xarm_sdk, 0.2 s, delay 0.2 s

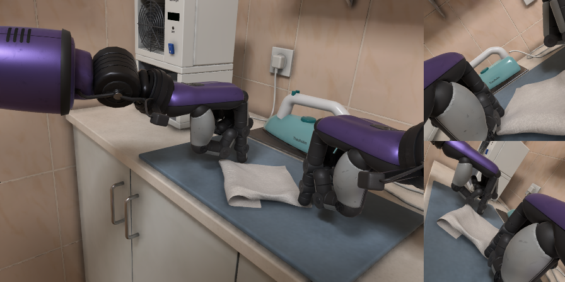R 758 -413 877, 36 21 -91, 88 25 41, 0, tips 37 77 141, 30 84 218, 11 76 130, -17 70 116, -39 68 105. L 925 -282 878, 25 -41 -88, -55 68 -48, 0, tips 36 -77 140, 30 -82 217, 11 -76 130, -18 -70 116, -39 -68 105. Camera 169 -256 1204, 93 5 -37, 8 -99 7
right.set_servo_cartesian([758.5, -413.4, 876.5, 155.7, -5.4, 108.7])
right.set_gripper_position(0)
right.move_thumb(36.7, 77.0, 140.5)
right.move_index(30.4, 83.9, 218.0)
right.move_middle(10.9, 76.3, 129.8)
right.move_ring(-17.5, 70.2, 115.9)
right.move_little(-39.0, 67.6, 104.6)
left.set_servo_cartesian([925.5, -282.3, 877.7, -151.3, -3.5, -142.9])
left.set_gripper_position(0)
left.move_thumb(36.4, -77.0, 140.4)
left.move_index(30.4, -82.1, 217.4)
left.move_middle(11.0, -75.8, 130.0)
left.move_ring(-17.8, -69.9, 115.7)
left.move_little(-38.6, -68.2, 104.7)

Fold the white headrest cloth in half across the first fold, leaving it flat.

right.set_servo_cartesian([757.5, -413.2, 873.9, 155.7, -5.4, 108.6])
right.move_thumb(37.2, 77.0, 140.3)
right.move_index(30.4, 83.9, 218.2)
right.move_middle(10.9, 76.4, 129.8)
right.move_ring(-17.4, 70.2, 116.4)
right.move_little(-39.3, 67.5, 104.4)
left.set_servo_cartesian([925.5, -282.2, 875.0, -151.4, -3.5, -142.9])
left.set_gripper_position(2)
left.move_thumb(36.4, -77.2, 140.3)
left.move_index(29.9, -83.7, 218.2)
left.move_middle(11.0, -75.8, 129.9)
left.move_ring(-17.7, -69.9, 116.1)
left.move_little(-38.5, -68.3, 104.6)
